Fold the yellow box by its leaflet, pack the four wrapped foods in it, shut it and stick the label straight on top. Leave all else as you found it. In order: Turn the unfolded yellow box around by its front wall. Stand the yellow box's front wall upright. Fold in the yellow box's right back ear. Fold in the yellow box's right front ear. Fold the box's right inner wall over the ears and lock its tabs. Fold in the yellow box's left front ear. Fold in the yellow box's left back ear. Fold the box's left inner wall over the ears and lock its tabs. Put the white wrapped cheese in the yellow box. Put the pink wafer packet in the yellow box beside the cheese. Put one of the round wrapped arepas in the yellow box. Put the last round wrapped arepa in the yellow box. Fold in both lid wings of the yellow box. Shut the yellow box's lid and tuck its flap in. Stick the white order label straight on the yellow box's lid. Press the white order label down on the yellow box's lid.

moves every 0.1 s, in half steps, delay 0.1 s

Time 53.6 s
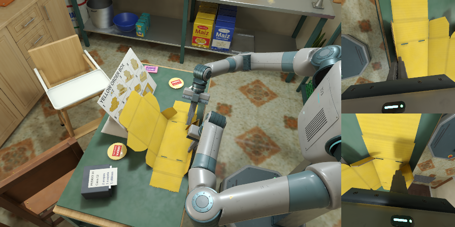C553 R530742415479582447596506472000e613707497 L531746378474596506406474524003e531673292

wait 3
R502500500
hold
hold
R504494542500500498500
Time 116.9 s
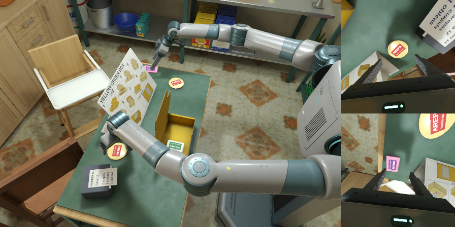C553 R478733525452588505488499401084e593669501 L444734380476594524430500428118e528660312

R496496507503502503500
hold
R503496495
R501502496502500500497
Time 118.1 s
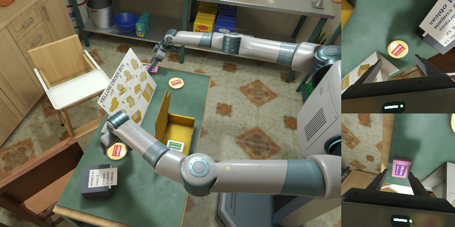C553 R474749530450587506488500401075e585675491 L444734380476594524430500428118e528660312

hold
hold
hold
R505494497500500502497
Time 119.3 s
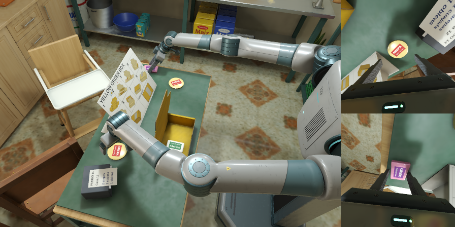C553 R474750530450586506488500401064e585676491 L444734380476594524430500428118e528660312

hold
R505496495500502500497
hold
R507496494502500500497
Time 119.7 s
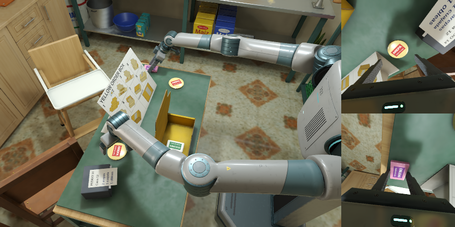C553 R474750530450586507487500401058e585676491 L443734380476594524430500428118e528660312

hold
hold
R505496497500500500497
hold
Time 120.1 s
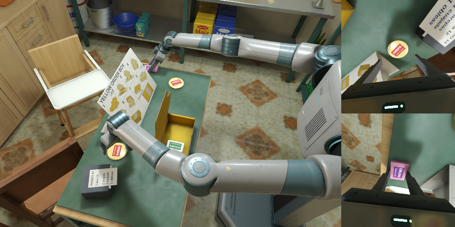C553 R474750530450587507487501401056e585676491 L444734380476594524430500428118e528660312

R505496495500500500497
hold
R505496495500500500497
hold
hold
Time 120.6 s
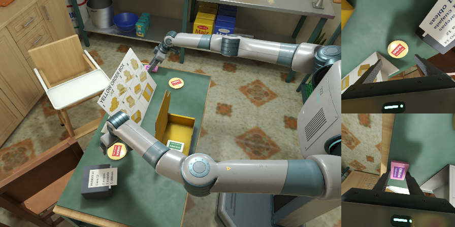C553 R474750530450587506487500401054e584676490 L444734380476594524430500428118e528660312

hold
R507494494500500502497
hold
R507488496
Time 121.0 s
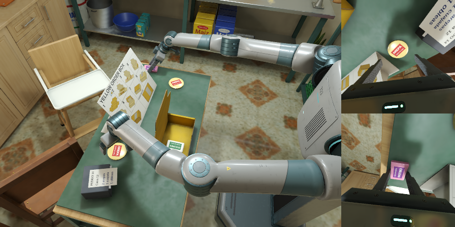C553 R474750530450586506487500401054e585676491 L443734380476594524430500428118e528660312

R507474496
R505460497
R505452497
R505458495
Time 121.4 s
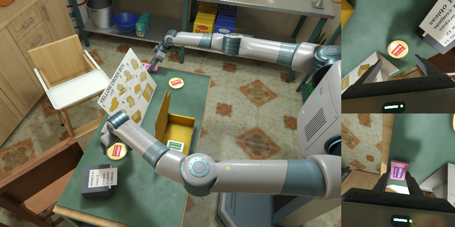C553 R474746530450586507487500401054e587675494 L443734380476594524430500428118e528660312

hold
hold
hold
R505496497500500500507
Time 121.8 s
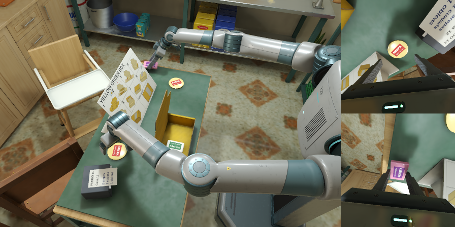C553 R474743530450586506487500401056e588674495 L444734380476594524430500428118e528660312

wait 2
R505496495500500500507
hold
R503496495
hold
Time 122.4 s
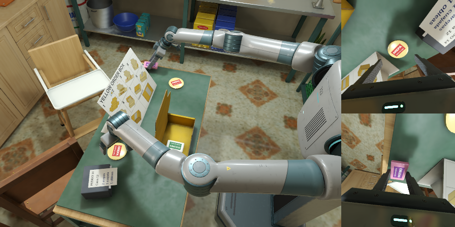C553 R474743530450586506487500401054e588674495 L444734380476594524430500428118e528660312

hold
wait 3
R507494494
R508494492
R508494492
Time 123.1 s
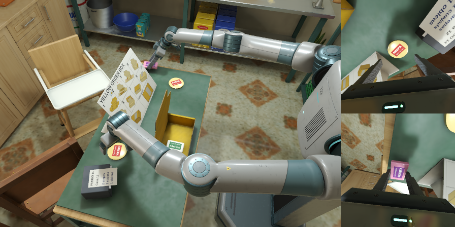C553 R474742529450586506487500401054e588674495 L443734380476594524430500428118e528660312

hold
hold
hold
R509466487500500498500
R518440473499498496500e512472524
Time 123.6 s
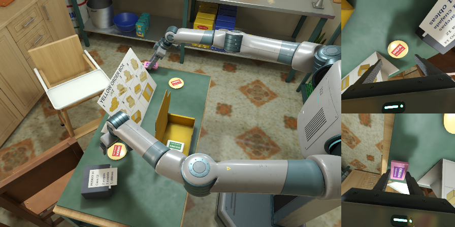C553 R475742529450586506487500401054e589674496 L443734380476594524430500428118e528660312

R539432441498496492500
R559450409497494486500
R574468386496492483500
R578476377498492482500
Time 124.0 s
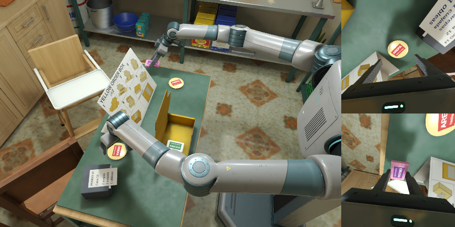C553 R481733519454589505489500401054e598670506 L444734380476594524430500428118e528660312

R578480375498494482500
R577482373500496484500e518492516
R575482374500496485500e511492510
R575486374501496487500e505496505
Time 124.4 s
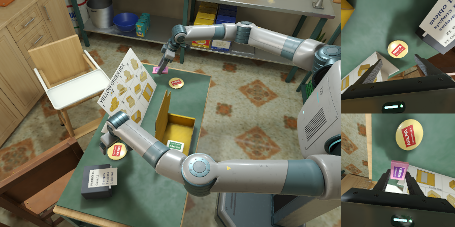C553 R494729498462593504492501400054e604669510 L444734380476594524430500428118e528660312

R573488374503498489500e498500499
R572494375504500491500e490504492
R567498372504502493500
R565500372505502497500
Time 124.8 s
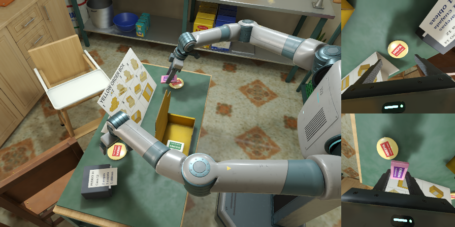C553 R506728478467594506493504400054e604669511 L444734380476594524430500428118e528660312

R562504369506502499500
R558504370504504501500
R551500367503506505500
R543494367502506508500e448520451
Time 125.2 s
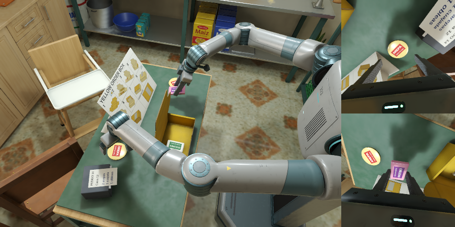C553 R516729456468594509491507401054e599672506 L444734380476594524430500428118e528660312

R534486364502506510500e438516441
R523482364501508512500e431514431
R512486361499510513500
R502494361496510516500
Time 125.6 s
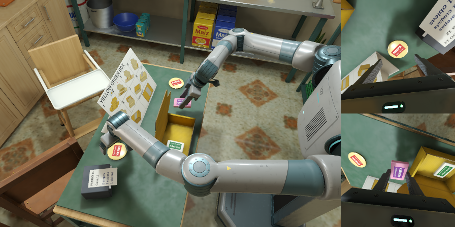C553 R521727433462592512486508401054e588675495 L444734380476594524430500428118e528660312

R492510362494510518500
R484526370492510518500
R482550397494508516500e465552420
R485572432495506512500e486552446
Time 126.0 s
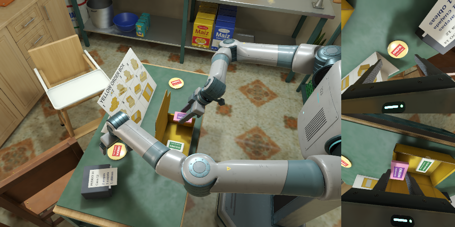C553 R520729410454588512479503402054e579683478 L443734380476594524430500428118e528660312

R490584468
R494582491
R498570500
R500554502
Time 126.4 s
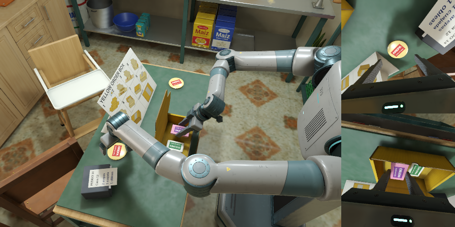C553 R517743404451587512477500403054e580691475 L443734380476594524430500428118e528660312

R502532500
hold
R502502500
hold
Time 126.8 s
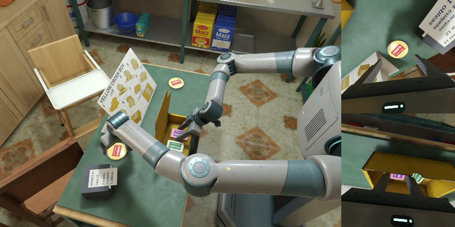C553 R517749403451586512477500403054e581693475 L443734380476594524430500428118e528660312

hold
hold
R502498501
R501500504
R499500504
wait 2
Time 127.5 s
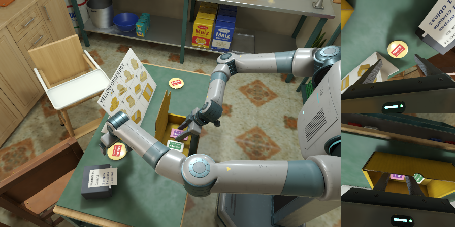C553 R517749404451587512477500403054e581693475 L443734380476594524430500428118e528660312

hold
R502498500500500500517
hold
hold
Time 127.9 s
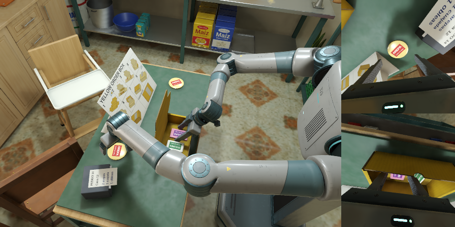C553 R517749404451587512477500403071e581693475 L444734380476594524430500428118e528660312

hold
R504488499
R506450499e488472503
R507408502500504500503e479452505
R506380515500512498500e475440508
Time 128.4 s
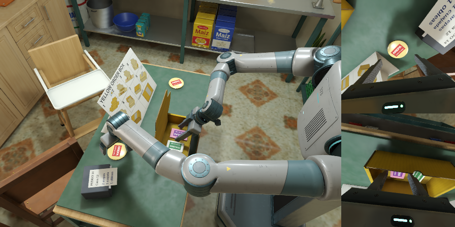C553 R517743404451587512477500403071e580690475 L443734380476594524430500428118e528660312

R509384535499522494508e477440508
R515410566495538489500e488434526
R521442598495550487505e500418548
R526472621492558485500e517418566
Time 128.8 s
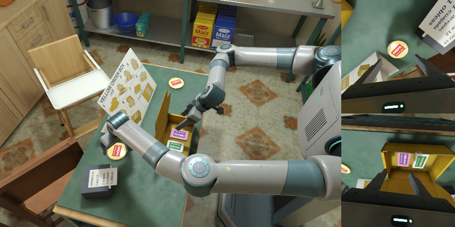C553 R519726413458589518459500409084e577678480 L443734380476594524430500428118e528660312

R527492631493560487506e533442572
R526506634491562488500e541452572
R522512635491562490505e546468567
R513512635489562490500e546478559
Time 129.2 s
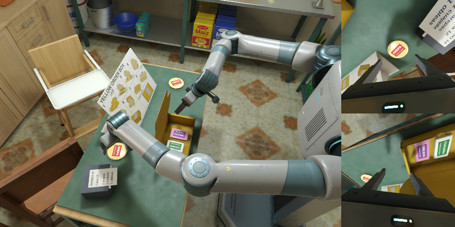C553 R523726436473593526429499429095e584668492 L444734380476594524430500428118e528660312

R509514634490562492505e548498552
R502516631490562492500e547504546
R498516630490562494506e540506537
R492514630489564497500e535504530
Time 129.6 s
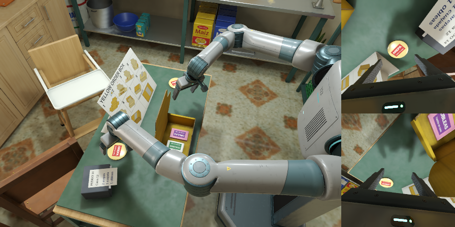C553 R523729459488595527408500460106e592668501 L444734380476594524430500428118e528660312

R487514627489564499505e529506524
R482514626489564499500e521502517
R479514623489564499505
R475514622490564501500
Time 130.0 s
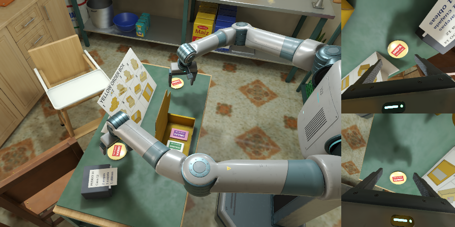C553 R521732481499597523400500497116e597668505 L444734380476594524430500428118e528660312

R474514610490558502500
R482510575494540501500
R490504535
R497498505500504502500
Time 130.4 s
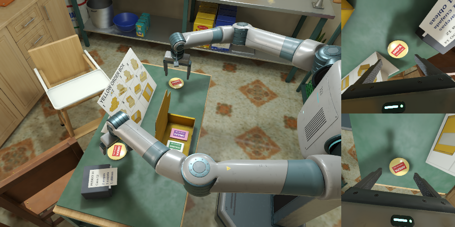C553 R517735496505598517403501525116e597669505 L443734380476594524430500428118e528660312

R501496496
hold
hold
hold
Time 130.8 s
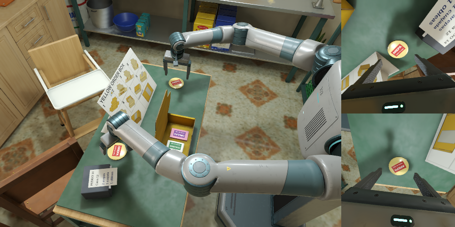C553 R517734496504598517403500524116e597669505 L444734380476594524430500428118e528660312

hold
hold
R501496496 L503496495
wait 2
R501498498
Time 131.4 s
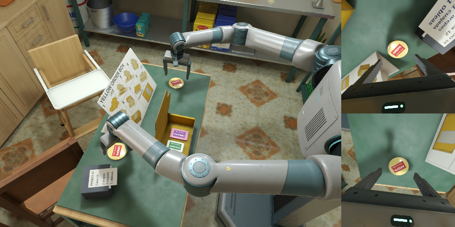C553 R517734496504598517403500524116e597669505 L443734380476594524430500428118e528660312

hold
L504498499500500500497
L503514497
L503540497
L503562495500500500497
L501568496
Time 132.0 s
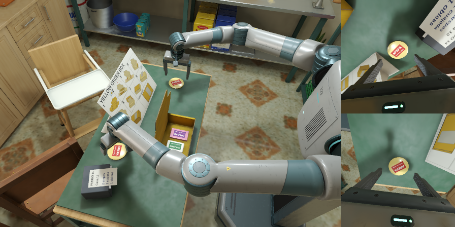C553 R517734496504598517403500524116e597669505 L444738380476594524430500428112e528663313

L501562496500500502497
L503552497
L504536499500500502497
hold
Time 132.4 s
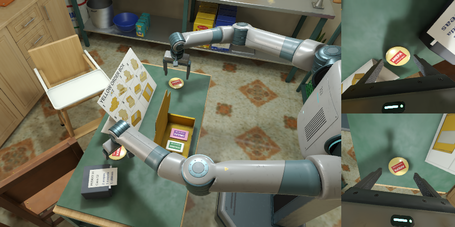C553 R517734496504598517403500524116e597669505 L443749380476594524430500428106e529669316

L503504497
hold
L503498495500500500497
hold
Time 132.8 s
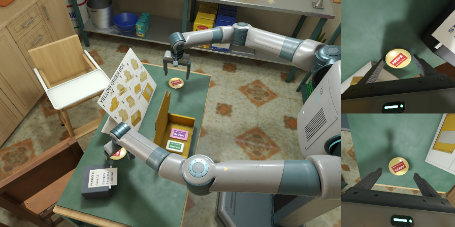C553 R517734496504598517403500524116e597669505 L443750380475594524430500428103e529670316

L504496499500500500497
hold
L506496499500500500497
hold
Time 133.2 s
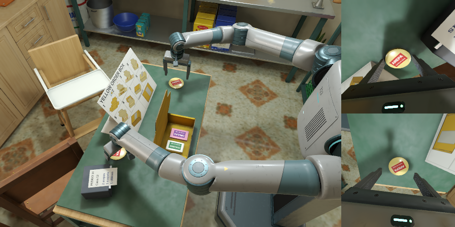C553 R517734496504598517403500524116e597669505 L443750380475594524430500428097e529670316

L503498497500500500497
hold
L503498497500500500497
hold
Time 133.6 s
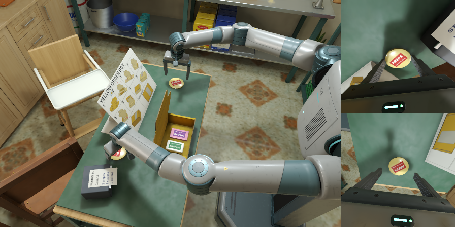C553 R517734496504598517403500524116e597669505 L443750380476594524430500428092e530670316

L505496497500500500497
hold
hold
hold
hold
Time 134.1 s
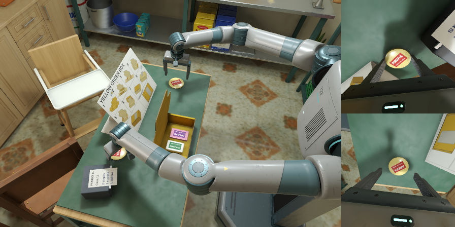C553 R517734496504598517403500524116e597669505 L443750380476594523430500428091e529670316

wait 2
Le501496514
hold
L503494497
hold
